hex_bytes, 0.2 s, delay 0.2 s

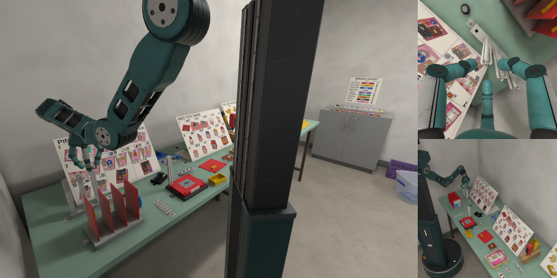R -472 365 669, 0 100 0, -47 0 -88, 38, tips 0 -27 153, 23 13 152, -24 14 153. Base. Camera 559, 0 35 94, 100 -1 0

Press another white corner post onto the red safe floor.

8007ED917800800800BEF800800800800800800800800800800800800
